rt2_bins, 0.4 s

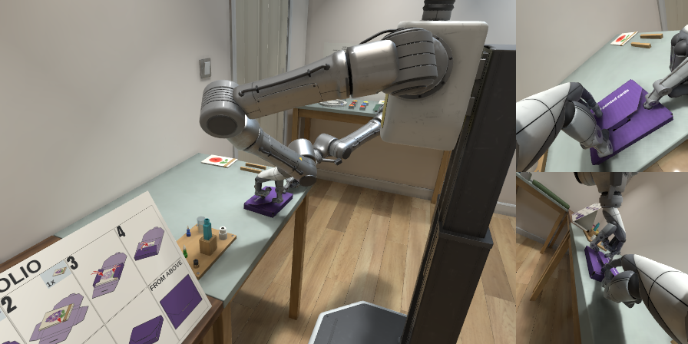R 417 -118 803, 18 32 -93, 44 82 37, 0, tips 27 86 102, 31 119 131, 5 43 70, -11 41 63. L 458 34 833, 4 0 -100, -100 9 -4, 14, tips 16 -29 122, 18 -72 124, 6 -47 80, -11 -43 71. Base. Camera 61 962 1398, 39 -82 -41, -90 -43 1

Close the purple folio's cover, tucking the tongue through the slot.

0 128 128 128 128 128 128 255 128 128 128 128 128 129 128 128 128 128 128 128 128 128 124 127 115 128 220 128 128 128 128 128 128 128 128 128 128 128 128 128 128 128
